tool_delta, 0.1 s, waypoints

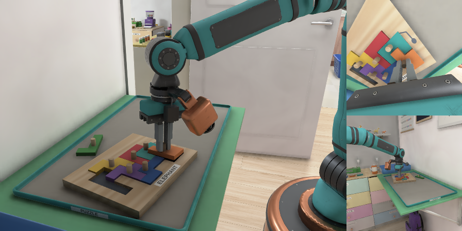R -25 363 651, -3 100 -8, 85 7 52, 12. Camera 416, 0 40 92, 100 0 0

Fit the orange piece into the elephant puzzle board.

R499499507494505500488
